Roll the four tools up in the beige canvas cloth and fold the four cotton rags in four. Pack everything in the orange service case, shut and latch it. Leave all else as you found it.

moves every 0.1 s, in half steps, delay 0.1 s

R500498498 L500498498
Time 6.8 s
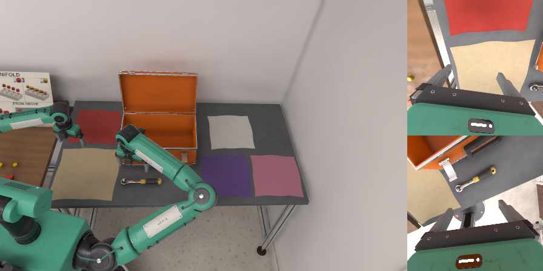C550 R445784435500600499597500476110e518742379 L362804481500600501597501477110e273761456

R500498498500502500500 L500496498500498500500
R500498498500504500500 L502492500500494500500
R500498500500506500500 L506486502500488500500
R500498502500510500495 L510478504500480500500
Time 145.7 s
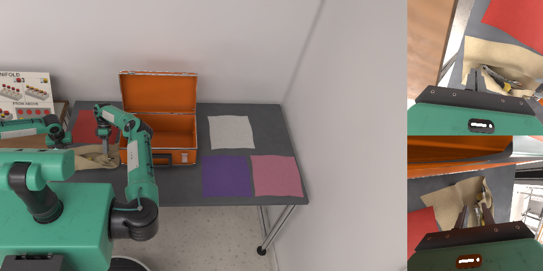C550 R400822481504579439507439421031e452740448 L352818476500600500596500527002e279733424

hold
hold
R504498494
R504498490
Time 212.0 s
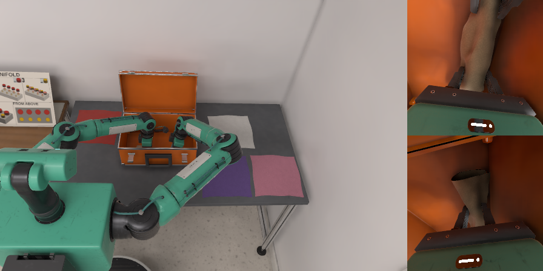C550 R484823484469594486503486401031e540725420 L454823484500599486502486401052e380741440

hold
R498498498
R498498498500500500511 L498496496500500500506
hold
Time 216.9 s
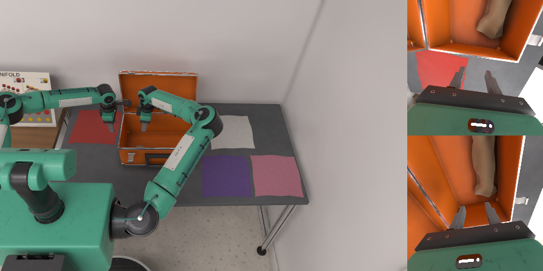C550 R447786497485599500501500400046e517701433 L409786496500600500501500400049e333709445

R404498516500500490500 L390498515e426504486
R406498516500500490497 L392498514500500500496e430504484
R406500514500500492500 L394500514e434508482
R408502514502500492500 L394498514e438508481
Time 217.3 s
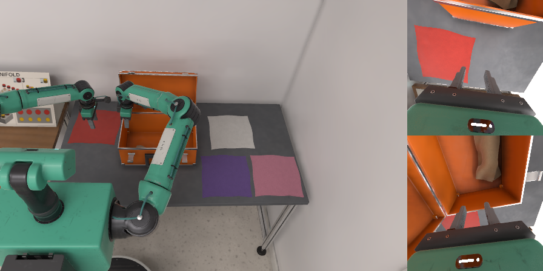C550 R426786501492600500501500400043e495700441 L385787500500600500501500400045e315709441

R418510514502500492500 L398504514e444510481
R428522514500500494500 L404512514500500502497e452516483
R444540515500500496500 L420532514e466526489
R458556513502500498500 L436552515e478536495
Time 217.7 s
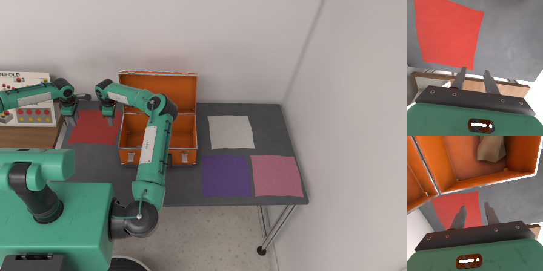C550 R407789505498600500501500400043e475704446 L362788504500600500501500400042e301710436

R474560511502500498500 L454564513e490542502
R486556510 L470564511e500542506
R494542504 L484550506e506530506
R496526500 L492530502e508522506
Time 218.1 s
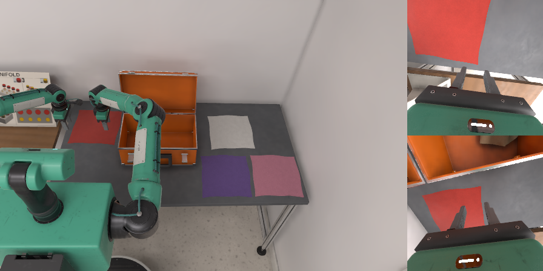C550 R400802508500600500502500400043e465714448 L350802507500600500501500400042e297718435

R500510498 L498512498
R502500498
hold
hold
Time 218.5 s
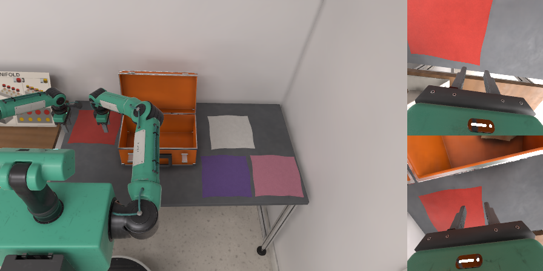C550 R399806509500600501502501400043e463716449 L349806508500600500501500400042e297720435

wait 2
L504498498
R506498496 L506498498
L506496498
hold
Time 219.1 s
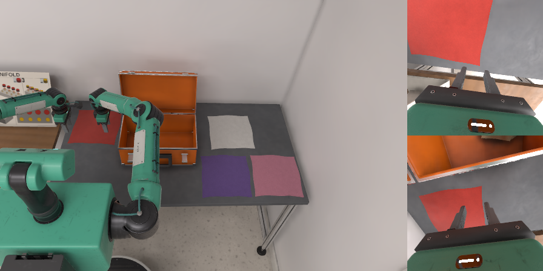C550 R399806508500600501502501400043e464716449 L349806508500600500501500400042e298720436

hold
hold
L502498498 B503500500
B512500500
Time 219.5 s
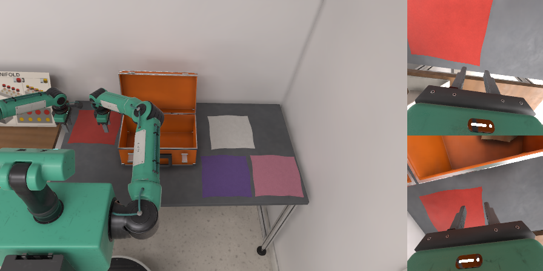C550 R399806509500600501502501400043e464716449 L350806508500600500501500400042e298720436

B524500500
B533500500
B538500500
B539499500
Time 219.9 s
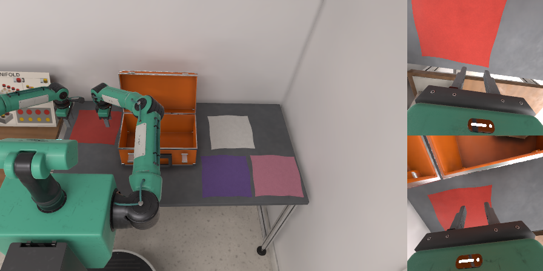C550 R399806520500600501501501400043e463717458 L349806519500600500501500400042e298721445

R502494494 B535499500
B528500500
B518500500
hold
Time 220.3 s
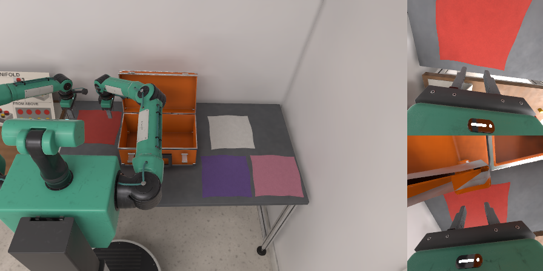C550 R399806535500600500501500400043e464716473 L350806534500600500501500400042e297720460

hold
hold
hold
hold
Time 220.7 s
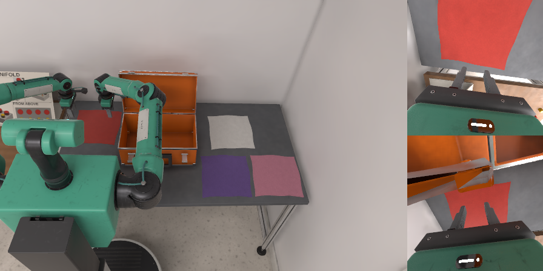C550 R399805534500600501502501400043e464716475 L349805533500600500501500400042e297720462

hold
hold
hold
hold
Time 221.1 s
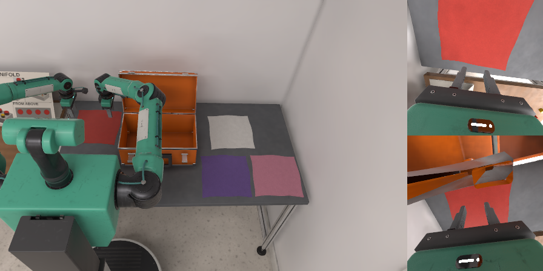C550 R399806535500600500502500400043e464716475 L349806534500600500501500400042e298720462

hold
R502504498 L502504498
R502512496 L502512498
R504524494 L502522498
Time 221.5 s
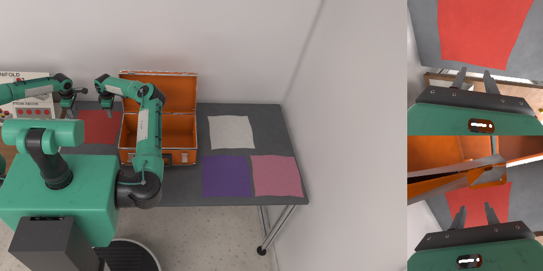C550 R399807535500600501502501400043e464717475 L349807534500600500501500400042e298721462

R504534494 L502530496
R506546494 L502542496
R506554492 L502552496
R506558490 L502554496e516532508
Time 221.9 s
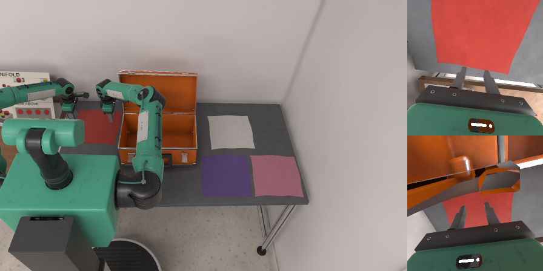C550 R400816534500600501502501400043e463721476 L350815534500600500501500400042e298725463

R506554492500502500500 L502552496e518528510
R504548492 L502544498
R504540494 L502538498
R502530496 L502528498
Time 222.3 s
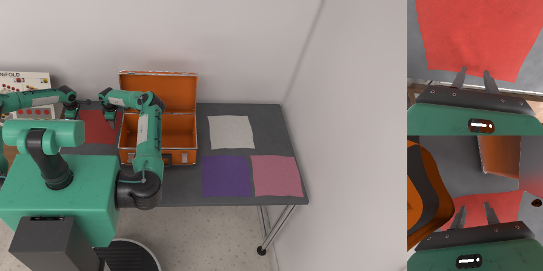C550 R401828533500600500501500400043e462729476 L350827534500600500501500400042e301731464

R502524496 L502522496
R502516496 L502514498
R504510498 L502508498
R502506498 L502508496
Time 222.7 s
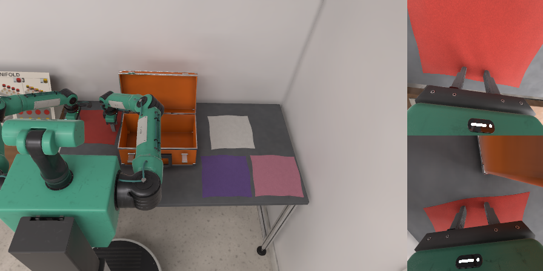C550 R401833532500600500501500400043e461733476 L350831534500600500501500400042e302734465

R502506498498500500497
R502506498498500500496
R504506498500500500509
hold
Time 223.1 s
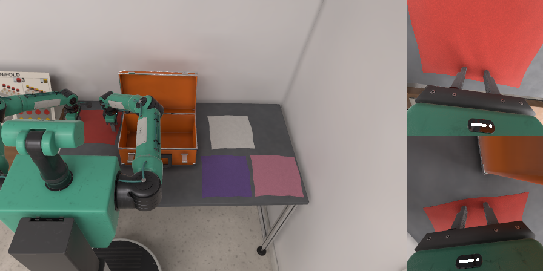C550 R401833532500600500501500400040e461734476 L350831534499600501501501400042e302735465

hold
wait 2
R504506498500500500493 L500508496500500500492
hold
R504508498
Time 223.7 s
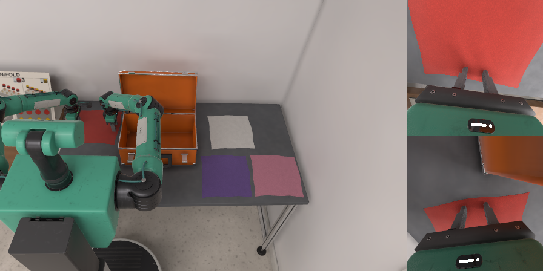C550 R401833532500600500501500400035e461734476 L350831534499600501501501400034e302735465

hold
R502508498500500500494 L502508498498500500495
hold
hold
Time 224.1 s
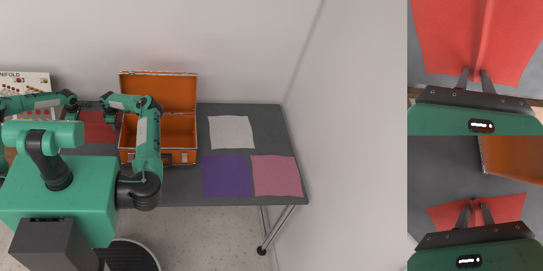C550 R401833532500600500501500400029e461734476 L350831534499600500501500400029e302735465

hold
R502508498500500500494 L502508496500500498494
hold
L500508496
hold
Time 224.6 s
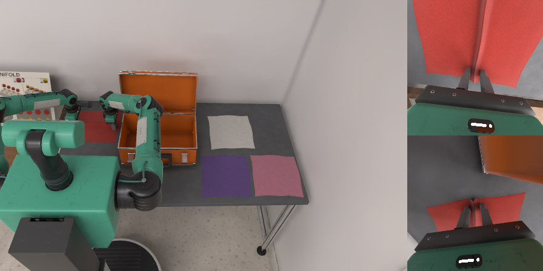C550 R401833532500600500501500400024e461734476 L350831534500600501501501400024e302735465

R504508498500500502494 L500508496498500500494
hold
hold
hold
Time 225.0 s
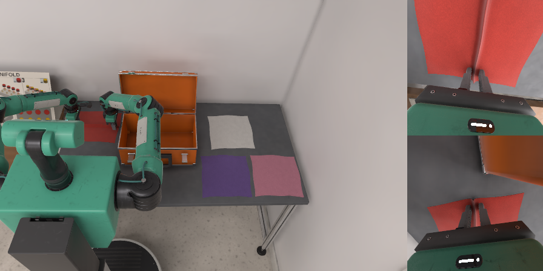C550 R401833532500600500501500400018e461734476 L350831534500600500501500400018e302735465

R504508498500500500493 L500508496500500500493
hold
hold
hold
R504508498500500500494 L500508498498500500494
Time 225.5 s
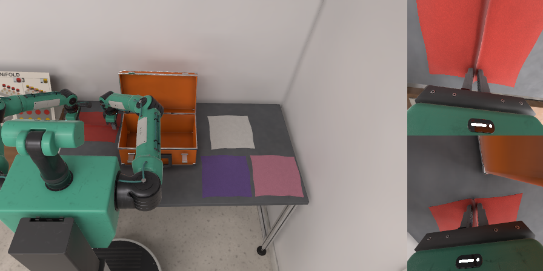C550 R401833532500600500501500400012e461734476 L350831534500600501501501400012e302735465

R504508498500500500494 L500508498498500500494
hold
hold
hold
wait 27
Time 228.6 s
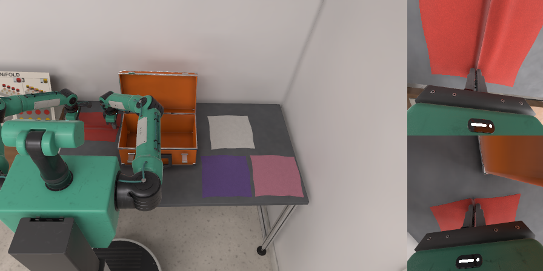C550 R401833532500600500501500400004e461734476 L350831534500600500501500400003e302735465

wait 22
R502504498 L502506496
R502500498 L502502496
R502494498 L500494496
R504484498 L500484496
R504472498500500500495 L502472496
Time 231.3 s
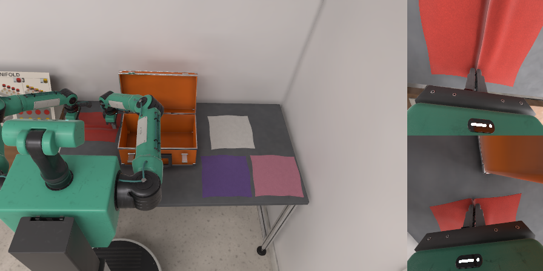C550 R400832532500600500501500400003e461733476 L350830534500600500501500400003e302735465

R502464494 L504464494e502480502
R502458490 L502458490
R502454490 L502454488
R500452488 L502452488
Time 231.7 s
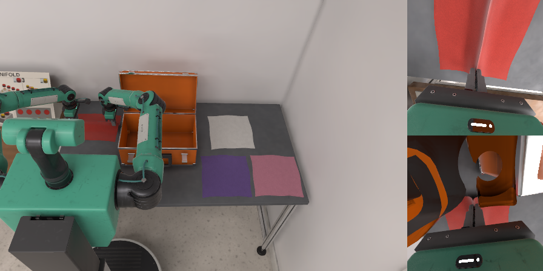C550 R401824532500600500501500400002e463728476 L350823533500600500501500400003e300730464

R502448488e504464498 L500448488
R502446486 L500446486
R500446486 L502446484e492472494
R502448486 L502446484e494470494
